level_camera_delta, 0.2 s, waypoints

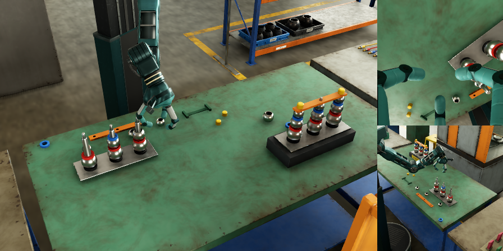R -95 801 1032, 1 100 0, -73 1 68, 54, tips 0 -35 140, 31 18 141, -30 18 140. Base. Camera 1806, 0 62 79, 100 0 0

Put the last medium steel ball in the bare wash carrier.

R553508505500490499499t500500500i500500500m500499500 B500500500
